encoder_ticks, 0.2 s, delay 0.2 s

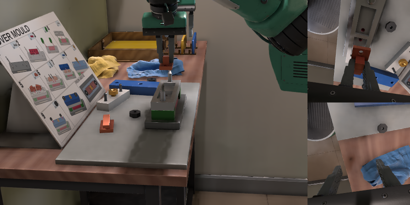R joints 111 38 -100 115 -74 86 -32, 497 -133 1022, 0 0 -100, 96 28 0, 69. L joints -46 134 56 133 111 -60 4, 418 152 1014, 6 -19 -98, 94 33 0, 17. Torso joints 580. Base. Camera -40 1187 1298, 41 -85 -34, -91 -42 -3
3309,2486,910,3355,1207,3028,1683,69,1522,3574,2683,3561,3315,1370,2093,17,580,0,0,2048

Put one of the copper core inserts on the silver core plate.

3309,2486,910,3355,1207,3028,1683,69,1476,3600,2647,3574,3242,1426,2104,0,580,0,0,2048
